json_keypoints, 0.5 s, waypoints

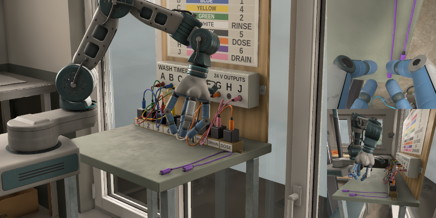R 398 -263 102, -31 4 -95, -61 -77 16, 27, tips 0 -23 158, 24 0 157, 0 23 158, -24 0 158. Base. Camera -643 -1367 523, 64 73 -23, 75 -66 -2
{"arm": {"points": [434.6, -268.1, 216.4, 412.3, -244.6, 98.5, 383.4, -281.0, 106.1], "thumb": [0.0, -22.9, 157.8], "index": [23.6, 0.0, 157.4], "middle": [0.0, 23.2, 157.7], "ring": [-23.6, 0.0, 157.8]}, "base": [0.0, 0.0, 0.000]}

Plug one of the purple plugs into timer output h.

{"arm": {"points": [437.4, -309.3, 148.1, 372.2, -295.4, 45.6, 348.0, -329.4, 67.1], "thumb": [0.0, -23.4, 158.2], "index": [23.3, 0.0, 157.3], "middle": [0.0, 23.5, 157.5], "ring": [-23.2, 0.0, 157.7]}, "base": [0.2, 0.0, 0.000]}
